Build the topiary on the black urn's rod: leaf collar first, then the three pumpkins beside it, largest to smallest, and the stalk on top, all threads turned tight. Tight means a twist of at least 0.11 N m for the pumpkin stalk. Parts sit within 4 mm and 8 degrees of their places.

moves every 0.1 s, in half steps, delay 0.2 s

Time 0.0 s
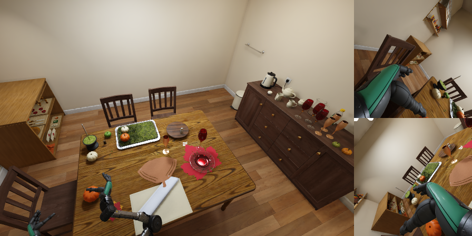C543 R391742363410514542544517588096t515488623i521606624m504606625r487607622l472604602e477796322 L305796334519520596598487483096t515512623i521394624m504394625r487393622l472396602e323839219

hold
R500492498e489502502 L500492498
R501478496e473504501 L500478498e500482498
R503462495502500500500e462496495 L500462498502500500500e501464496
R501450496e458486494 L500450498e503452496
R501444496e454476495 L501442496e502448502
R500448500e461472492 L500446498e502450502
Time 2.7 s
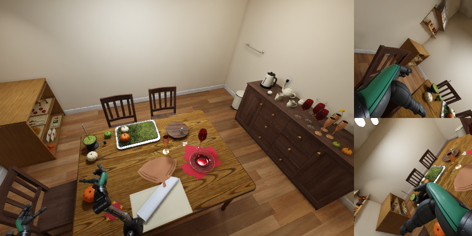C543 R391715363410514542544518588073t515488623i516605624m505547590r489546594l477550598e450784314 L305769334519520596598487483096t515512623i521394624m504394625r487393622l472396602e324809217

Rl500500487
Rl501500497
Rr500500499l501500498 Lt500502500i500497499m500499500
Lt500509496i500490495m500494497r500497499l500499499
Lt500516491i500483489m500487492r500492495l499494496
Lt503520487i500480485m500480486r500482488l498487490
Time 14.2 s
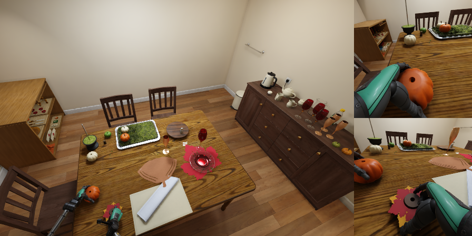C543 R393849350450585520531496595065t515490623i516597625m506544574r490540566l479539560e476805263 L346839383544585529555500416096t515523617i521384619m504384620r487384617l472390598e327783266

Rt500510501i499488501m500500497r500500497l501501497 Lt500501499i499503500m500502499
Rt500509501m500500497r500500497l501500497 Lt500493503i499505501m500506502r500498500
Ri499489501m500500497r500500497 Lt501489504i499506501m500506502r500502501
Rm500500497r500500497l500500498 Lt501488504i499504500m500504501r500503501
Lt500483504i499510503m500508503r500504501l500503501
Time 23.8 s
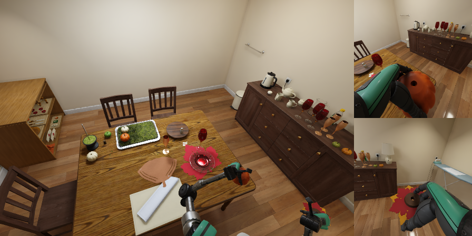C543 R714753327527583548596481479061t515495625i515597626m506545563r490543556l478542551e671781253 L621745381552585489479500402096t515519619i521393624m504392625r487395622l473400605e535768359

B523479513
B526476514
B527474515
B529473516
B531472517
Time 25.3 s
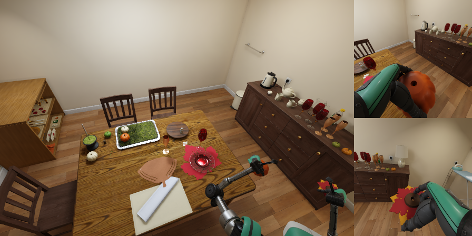C543 R764753364518583553598481498061t514495625i515597626m506545563r490543556l478542551e737781284 L662745399553585499498500400096t515519619i521393624m504392625r487395622l473400605e583768361

B545459525
B546458525
B546458525
B546458525
B547457525
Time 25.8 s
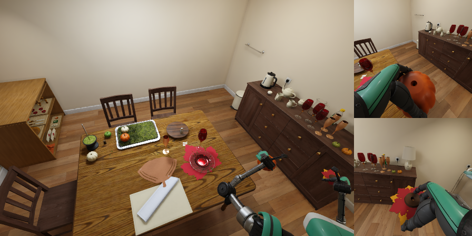C543 R785753384513583554598481507061t514495625i515597626m506545563r490543556l478542551e765781302 L680745410553585504507500400096t515519619i521393624m504392625r487395622l473400605e605768366

B547457526
B546458525
B546458525
B546458525
B546458525
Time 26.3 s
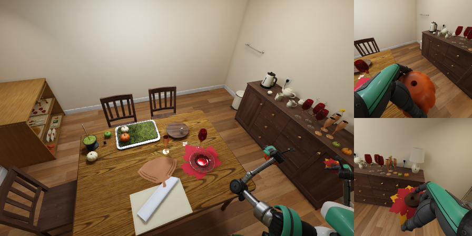C543 R805753407508583555597481516061t514495625i515597626m506545563r490543556l478542551e792781323 L698745423552585508516500401096t515519619i521393624m504392625r487395622l473400605e627768372

B545459525
B545459524
B544460524
B542461523
B541462523
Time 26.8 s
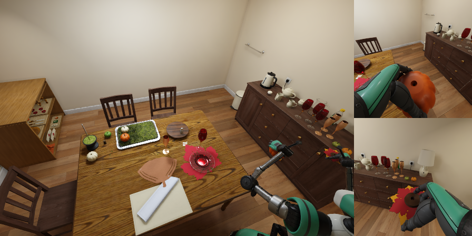C543 R822753431503583555595481524061t514495625i515597626m506545563r490543556l478542551e817781347 L714745438551585513525500403096t515519619i521393624m504392625r487395622l473400605e647768380

B540463522
B539464521
Lt497490502 B538465520
B536467520
B534468519
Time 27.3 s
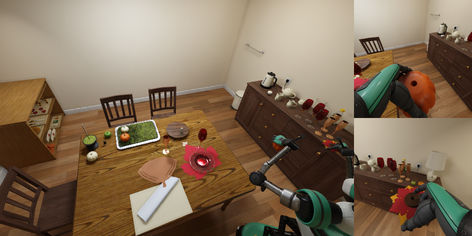C543 R835753454498583555593481532061t514495625i515597626m506545563r490543556l478542551e836781369 L727745451550585517533500406096t515519619i521393624m504392625r487395622l473400605e665768388

B533470518
B531471517
B529473516
B527475515
B525477514
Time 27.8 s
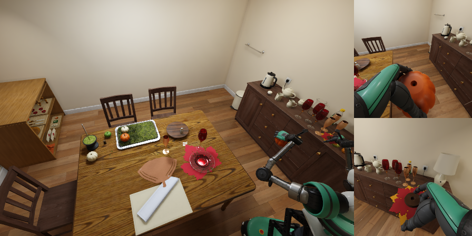C543 R844753474494583555590481538061t514495625i515597626m506545563r490543556l478542551e851781388 L737745464549585521539500408096t515519619i521393624m504392625r487395622l473400605e679768396

B523478512
B521480511
B519483510
B516485509
B514487508
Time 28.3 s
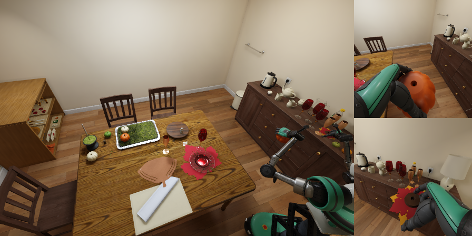C543 R850753488492583555589481542061t514495625i515597626m506545563r490543556l478542551e860781402 L743745473548585523543500410096t515519619i521393624m504392625r487395622l473400605e688768403

B512489507
B510491505
B507493504
B504495503
hold
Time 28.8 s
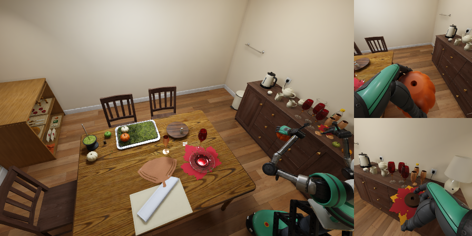C543 R853753495491583555587481545061t514495625i515597626m506545563r490543556l478542551e865781409 L746745478547585524546500411096t515519619i521393624m504392625r487395622l473400605e693768406

B501499500
B503500501
B505500502
B507499503
B509498504
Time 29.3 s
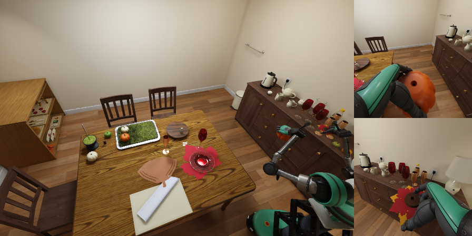C543 R853752496490583555587481545061t514495625i515597626m506545563r490543556l478542551e865781411 L746745478547585525546500411096t515519619i521393624m504392625r487395622l473400605e693768407

B511498505
Rt502509501 B512498505
B514498506
B517497508
B519497509
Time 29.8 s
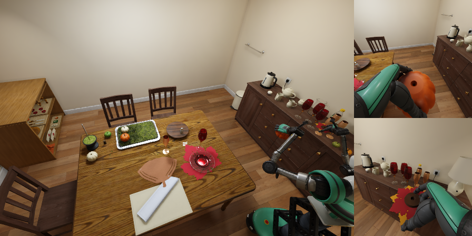C543 R852753503489583554586481546061t515495625i515597626m506545563r490543556l478542551e866781418 L746745483547585525548500412096t515519619i521393624m504392625r487395622l473400605e693768411

Rt499508502 B521497509
B523496510
B525496511
B526496512
B528496512
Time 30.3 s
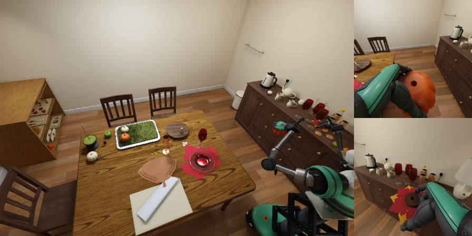C543 R848753516488583554585481549061t515494625i515597626m506545563r490543556l478542551e865781432 L743745492546585527551500414096t515519619i521393624m504392625r487395622l473400605e693768418

B529495513
B531495514
B533495515
B535495516
B536494516
